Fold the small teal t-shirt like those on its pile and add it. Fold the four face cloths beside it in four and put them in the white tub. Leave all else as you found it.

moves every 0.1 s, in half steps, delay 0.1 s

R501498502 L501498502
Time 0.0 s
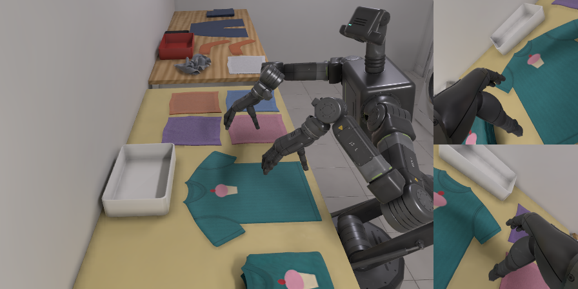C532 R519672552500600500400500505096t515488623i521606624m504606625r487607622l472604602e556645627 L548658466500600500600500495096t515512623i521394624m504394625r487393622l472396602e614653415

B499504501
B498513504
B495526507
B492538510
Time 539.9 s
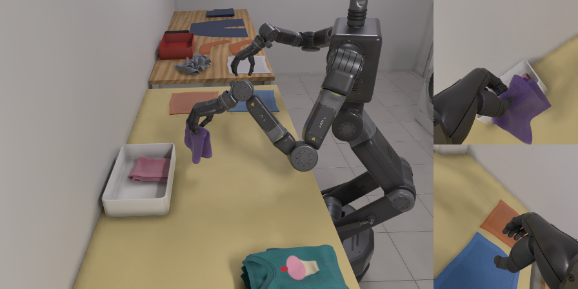C532 R525661667492600499401491487050t515514624i521579626m504580625r488580622l472582609e616638713 L478661532466594498594534505001t521457622i519438627m505443626r487449622l473449610e569676507

L491502492500502500500
L477506485500502497500
L465510477
L458512478500500497500
L453516482500500494500
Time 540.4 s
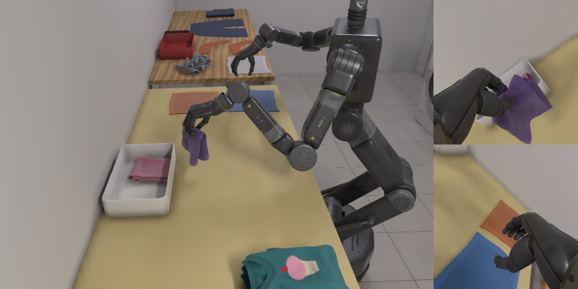C532 R525661667492600499401491487050t515514624i521579626m504580625r488580622l472582609e616638713 L474663530467594499594533504001t521457622i519438627m505443626r487449622l473449610e567675506

L448518489500500494500
L447524493500500494500
L449526496499500493500
L449526499499500493500
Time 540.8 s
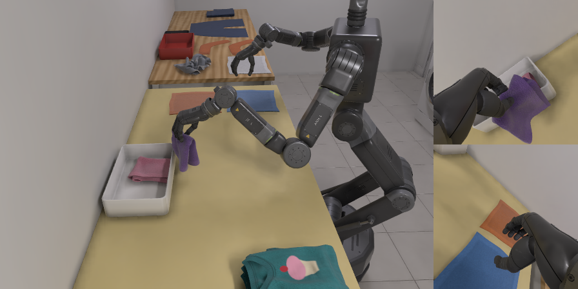C532 R525661667492600499401492487050t515514624i521579626m504580625r488580622l472582609e616638713 L464667527471596499596529504001t521457622i519438627m505443626r487449622l473449610e562672507

L448524497499500493500
L446522499500500494500
L445518497500500494500
L443516498500500494500
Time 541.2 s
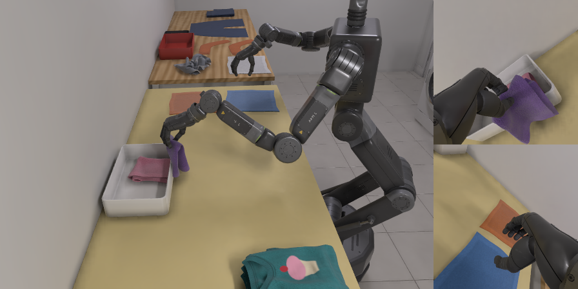C532 R525661667492600499401492487050t515514624i521579626m504580625r488580622l472582609e616638713 L453673526477597499597523504001t521458622i519439627m505444626r487449622l473449610e554668510

L443514498500500494500
L443514498502500496500
L445516497502500496500m500512494
L445518497500500494500
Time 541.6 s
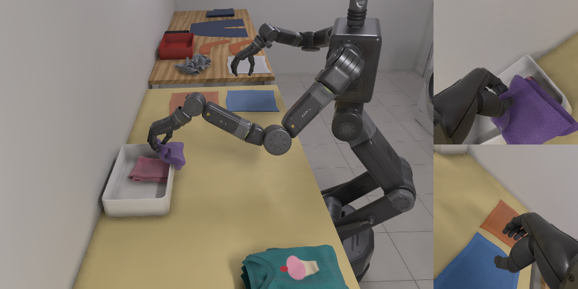C532 R525661667492600499401492487050t515514624i521579626m504580625r488580622l472582609e616638713 L441676526481598499598519504001t521458623i519439627m505444626r487449622l473449610e546662514

L445520497500500494500
L446524499499500496500i501527489
L453526498499500496500t500469483
L463530497499500496500
